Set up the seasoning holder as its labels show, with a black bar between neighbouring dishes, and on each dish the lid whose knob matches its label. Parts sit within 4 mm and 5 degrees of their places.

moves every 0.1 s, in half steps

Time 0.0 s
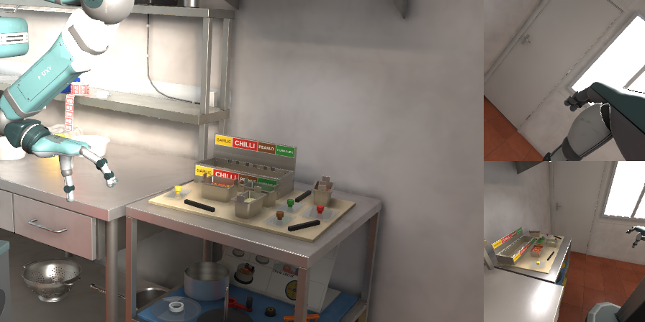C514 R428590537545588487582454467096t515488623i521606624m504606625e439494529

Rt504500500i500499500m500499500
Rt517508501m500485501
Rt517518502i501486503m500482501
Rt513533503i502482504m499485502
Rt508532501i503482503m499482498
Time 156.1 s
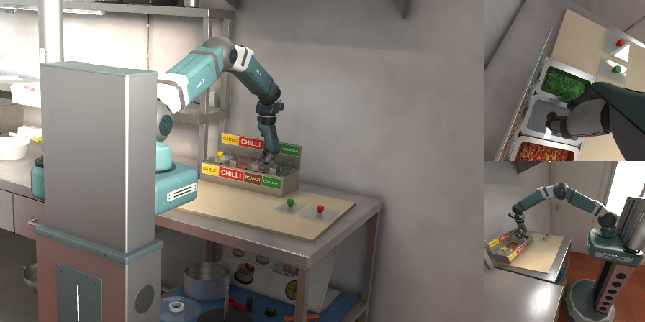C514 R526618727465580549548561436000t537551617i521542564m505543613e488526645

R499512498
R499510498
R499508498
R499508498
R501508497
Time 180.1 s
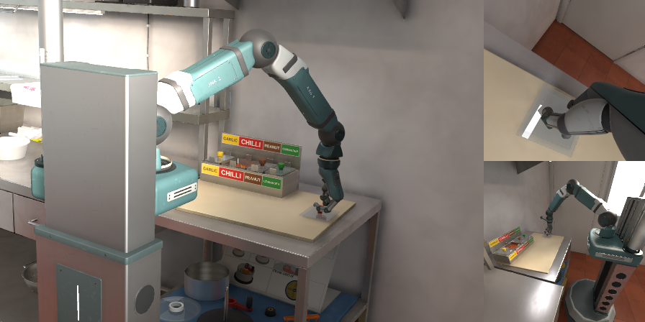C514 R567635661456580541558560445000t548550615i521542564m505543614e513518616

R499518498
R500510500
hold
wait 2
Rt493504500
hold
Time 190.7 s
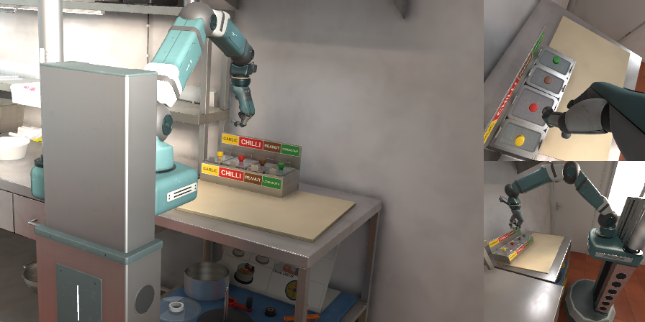C514 R502587727461579548554561442000t548552616i521542564m505543614e473504636

hold
hold
Rt500501499
R499500498t490488506i500495511m500518509
R499498494t473461510i500503541m500540511
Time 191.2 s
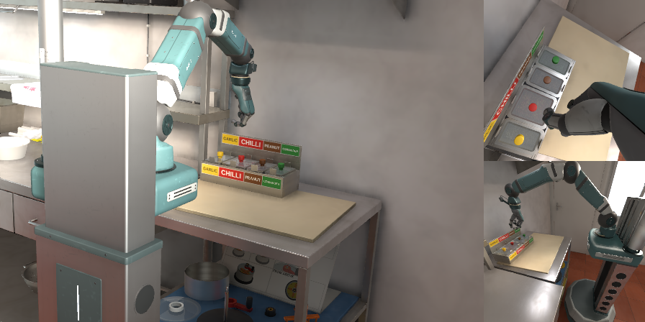C514 R502587726461579547554561442000t542547618i521538570m507552619e473504636

R496498489t476452509i501541559m499547509
R492498477t484448503i501566548m498544503
R488498466t489466498i500556521m498528500
R486494453i500529501m499516500
R482494443t494493498i500511497
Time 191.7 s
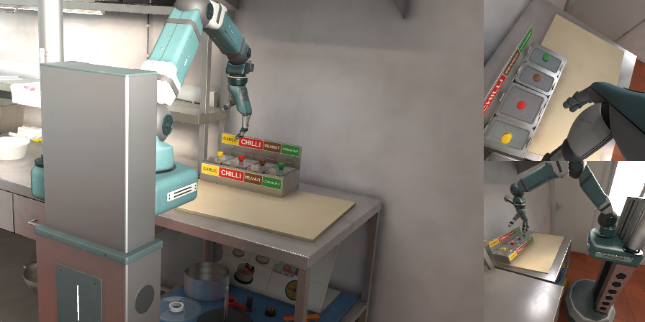C514 R499586718461579548554561442096t517489623i521601626m504605626e471498630

R479494436i500506498
R478492435t499499500
R478492435
R478494435500502500500
R477494433
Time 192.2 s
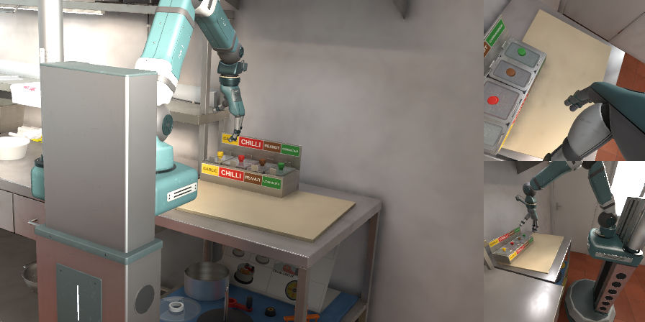C514 R494584702462579548553562442096t515488623i521606624m504606626e466487616

R477494433
R478494435
R478494435498500501500
R479494436
R481494440
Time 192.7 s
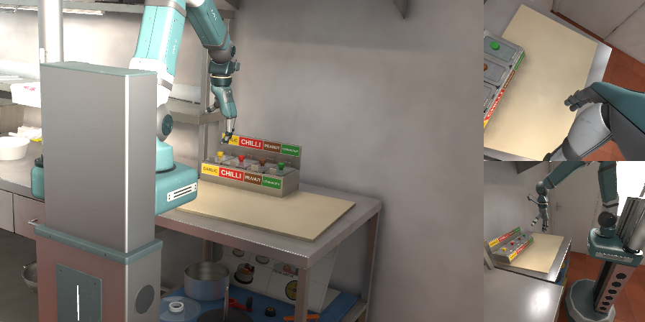C514 R487582683462579549553562442096t515488623i521606624m504606626e460480601

R484494450498500501500
R486496462
R491498475
R494498485
R498500492
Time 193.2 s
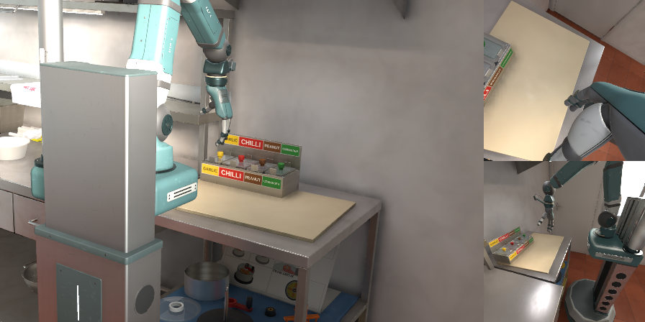C514 R484581675462579548553561441096t515488623i521606624m504606626e457478593

hold
hold
hold
hold
hold
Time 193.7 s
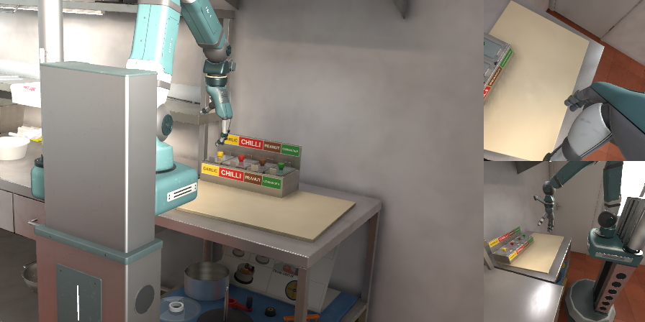C514 R484581675462579548553561441096t515488623i521606624m504606626e457478593

hold
hold
hold
hold
hold
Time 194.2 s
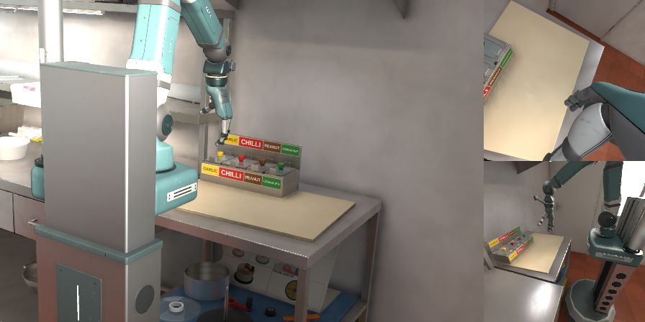C514 R484582675462579548553561441096t515488623i521606624m504606626e457478593

done
